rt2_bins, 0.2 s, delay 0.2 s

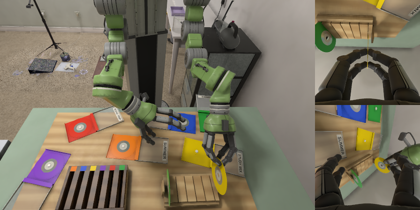R 560 -150 171, 38 61 -69, 27 65 72, 122, tips 19 -69 146, 18 69 147, -18 69 147, -18 -69 146. L 712 -33 161, 67 -24 -71, 34 94 0, 0, tips 18 6 146, 18 -6 146, -18 -6 146, -18 6 146. Base. Camera 832 -314 662, -61 28 -75, 38 93 4

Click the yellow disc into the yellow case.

0 144 158 146 130 136 128 9 128 128 128 128 128 128 128 128 128 128 128 128 111 158 134 95 123 137 255 128 128 128 128 128 128 128 128 128 128 128 128 128 128 128
